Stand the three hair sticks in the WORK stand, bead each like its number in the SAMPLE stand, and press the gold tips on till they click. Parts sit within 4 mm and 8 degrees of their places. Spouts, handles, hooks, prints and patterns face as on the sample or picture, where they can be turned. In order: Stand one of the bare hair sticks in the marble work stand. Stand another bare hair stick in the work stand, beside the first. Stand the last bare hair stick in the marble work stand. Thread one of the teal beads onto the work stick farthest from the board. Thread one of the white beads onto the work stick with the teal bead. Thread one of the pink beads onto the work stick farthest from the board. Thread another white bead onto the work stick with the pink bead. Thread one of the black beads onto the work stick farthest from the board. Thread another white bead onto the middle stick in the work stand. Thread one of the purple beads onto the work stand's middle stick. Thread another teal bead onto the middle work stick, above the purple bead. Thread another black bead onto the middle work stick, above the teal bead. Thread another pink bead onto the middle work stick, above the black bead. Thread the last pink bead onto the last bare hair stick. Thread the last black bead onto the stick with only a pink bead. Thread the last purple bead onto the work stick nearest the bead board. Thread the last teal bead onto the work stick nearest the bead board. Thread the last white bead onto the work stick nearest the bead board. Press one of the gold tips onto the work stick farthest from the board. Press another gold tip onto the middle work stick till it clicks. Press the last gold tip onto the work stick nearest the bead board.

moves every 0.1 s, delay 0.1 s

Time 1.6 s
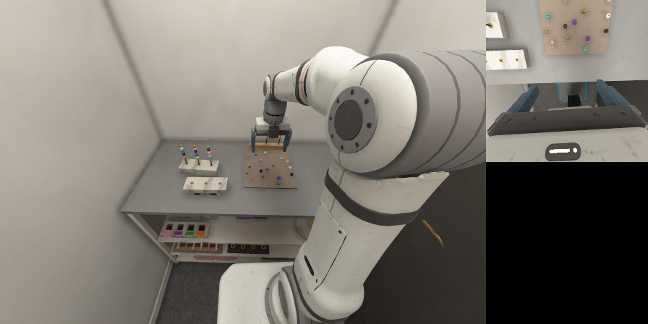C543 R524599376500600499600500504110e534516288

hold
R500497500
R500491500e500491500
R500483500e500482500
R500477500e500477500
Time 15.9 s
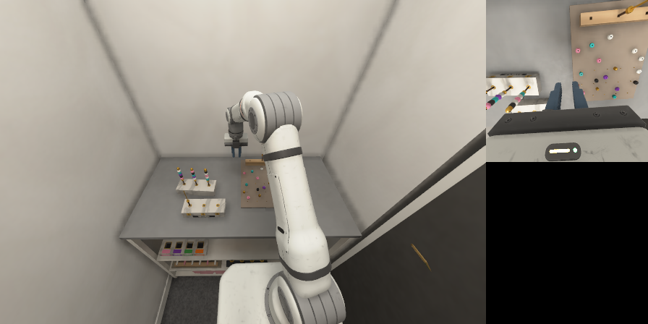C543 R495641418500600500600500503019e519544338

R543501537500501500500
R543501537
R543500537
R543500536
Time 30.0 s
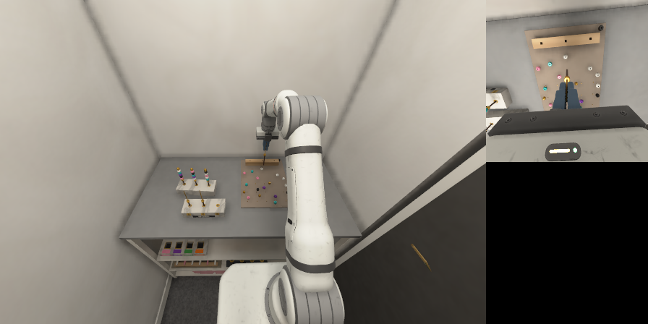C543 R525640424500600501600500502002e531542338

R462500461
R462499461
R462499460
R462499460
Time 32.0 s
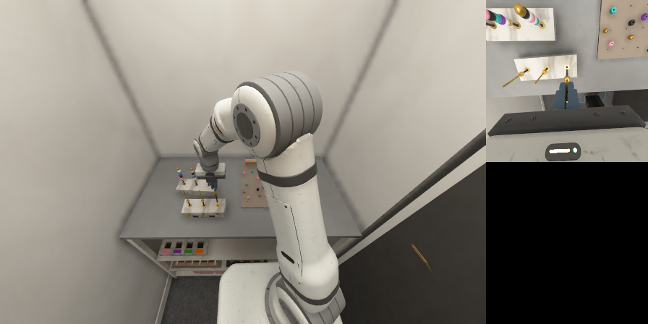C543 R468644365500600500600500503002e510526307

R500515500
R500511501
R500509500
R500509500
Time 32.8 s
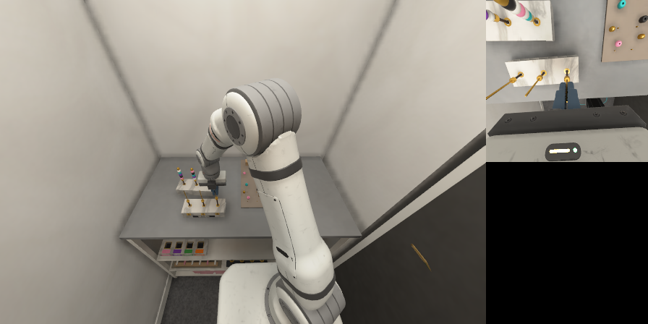C543 R468656365500600500600500503002e505530313

R501511499
hold
R500500500
hold
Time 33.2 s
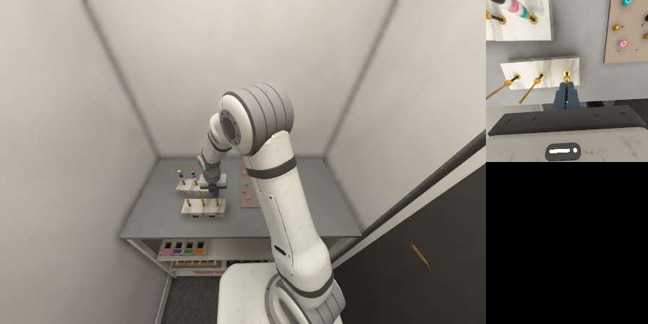C543 R468659365500600500600500503002e504531314

R500500500500500500517
hold
hold
hold
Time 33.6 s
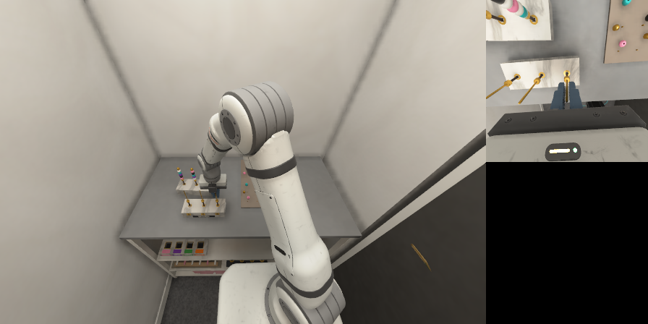C543 R468659365500600500600500503017e504531314

hold
hold
R500497500
R500485500
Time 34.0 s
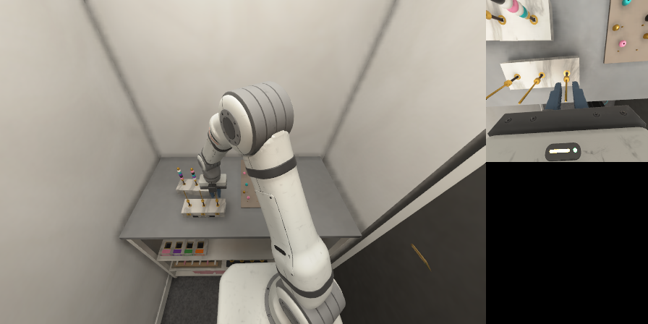C543 R468659365500600500600500503019e505531314

R501471501500500500505
R505462505
R512464512
R523480525
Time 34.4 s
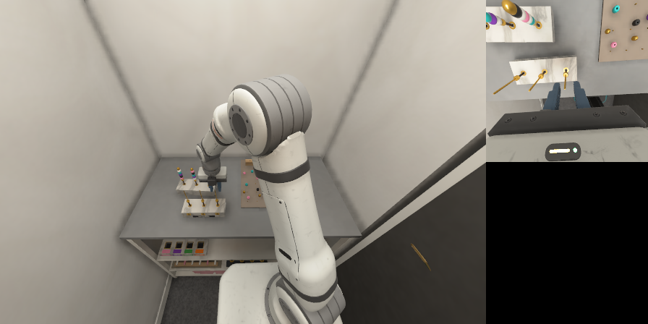C543 R470645367500600501600500503024e510526309

R533500535
R536518538
R534528535
R532533533
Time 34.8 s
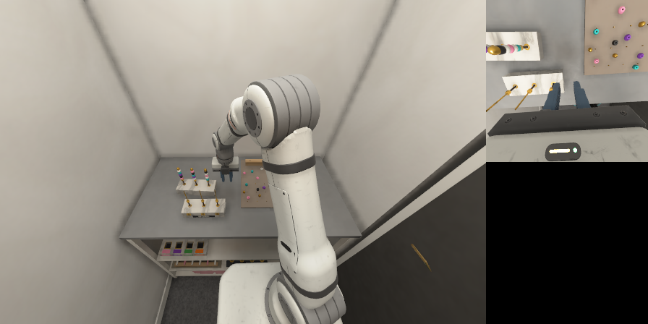C543 R484650382499600500600501503024e514530318

R531536533
R531536534
R531536532
R528534528
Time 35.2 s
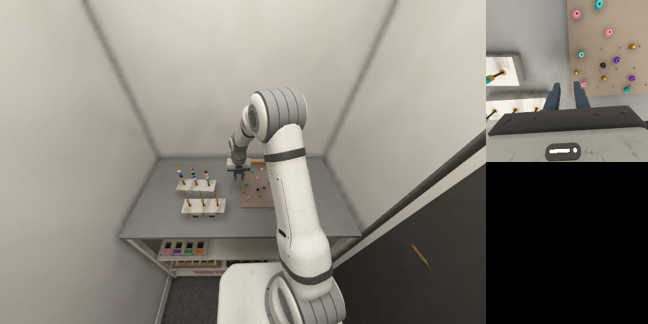C543 R497665396499600500600501503024e517540334

R523532524
R515528517
R508523508
R503513502
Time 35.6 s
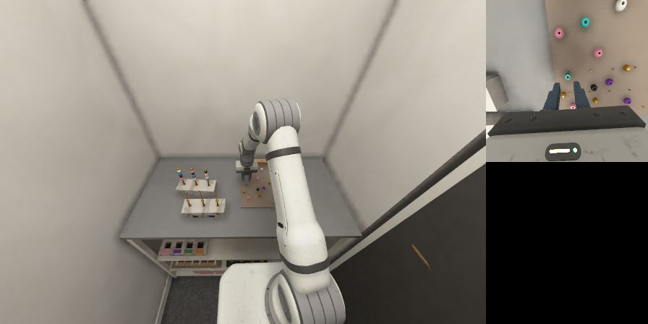C543 R504677403499600500600501503024e519549343

hold
hold
hold
hold
R499507501
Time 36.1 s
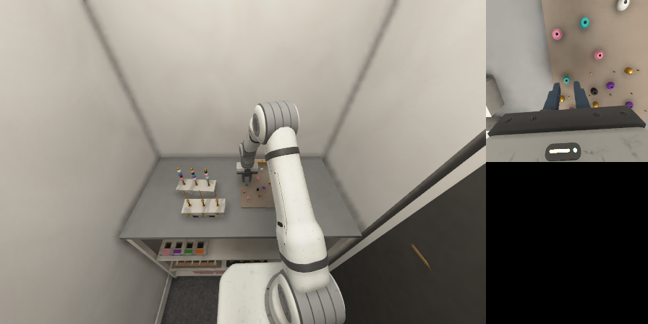C543 R504678404500600500600500503024e519550344

R499515501
R499519501
R500516501
R500513500
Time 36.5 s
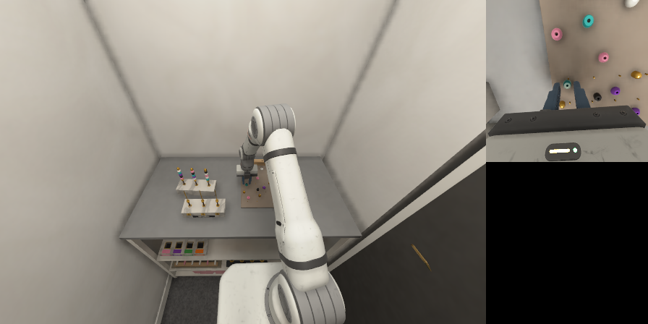C543 R504685404500600500600500503024e518554347

R500509500
R500505499
hold
hold
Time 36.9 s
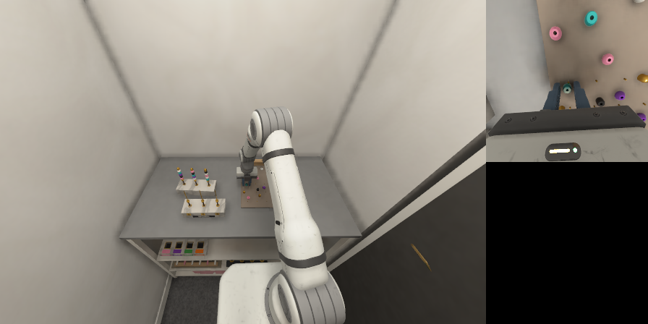C543 R504688404500600500600500503024e518556348

R500500500500500500489
hold
hold
hold
hold
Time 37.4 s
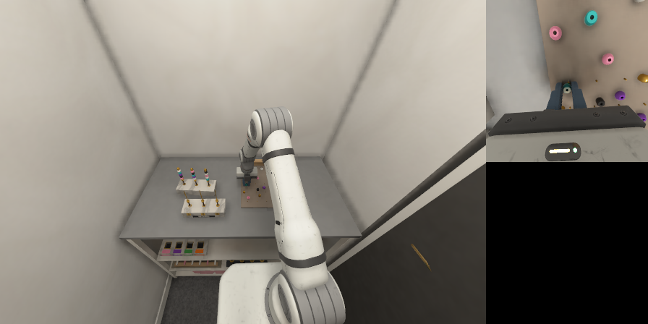C543 R504688404500600500600500503015e518556348

hold
R500487500
R499475499
R493468496
R486467492
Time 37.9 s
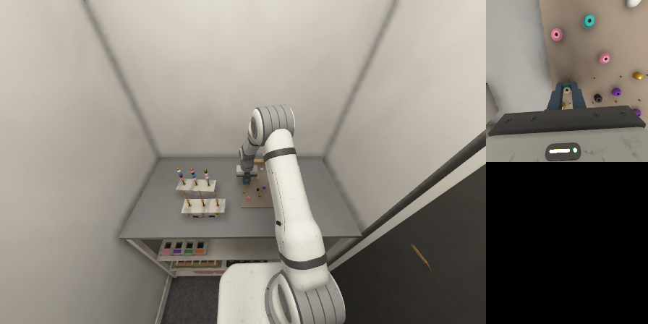C543 R503681404500600500600500503015e518551344

R474468486
R464469479
R458470477
R458470477
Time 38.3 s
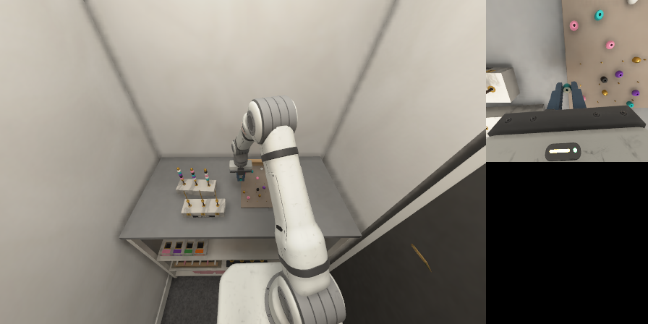C543 R491668397500600500600500503015e513542334

R458471476
R458470476
R458470477
R458471477
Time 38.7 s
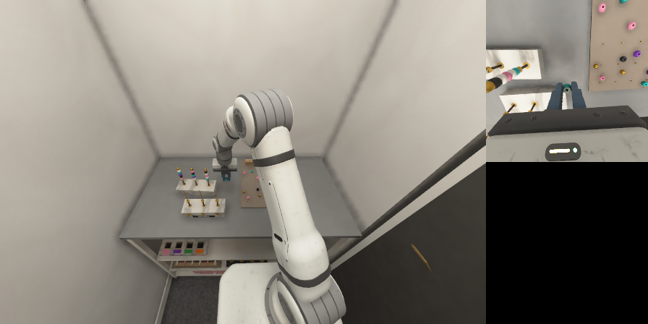C543 R473655387500600501600500503015e507536323

R457472476
R456474476
R455479475
R454486474
